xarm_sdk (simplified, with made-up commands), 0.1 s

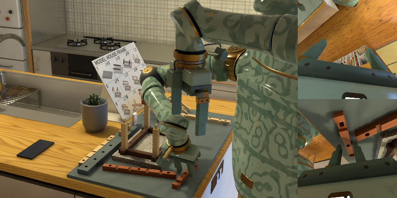R 237 -211 42, -32 -26 -91, 63 -77 -1, 32. L 398 117 379, 0 0 -100, 0 100 0, 110. Base. Camera 771 872 732, -33 -88 -34, -94 35 1
right.set_servo_cartesian([237.0, -210.9, 42.0, -179.7, 24.3, 39.5])
right.set_gripper_position(243)
left.set_servo_cartesian([398.4, 116.9, 378.9, 180.0, -0.1, -180.0])
left.set_gripper_position(850)
base.move(0.0, 0.0, 0.0)

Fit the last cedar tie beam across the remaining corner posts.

right.set_servo_cartesian([236.3, -210.9, 31.6, -179.7, 24.2, 39.5])
left.set_servo_cartesian([398.4, 116.6, 379.0, 180.0, 0.0, -180.0])
base.move(0.2, 0.0, 0.0)
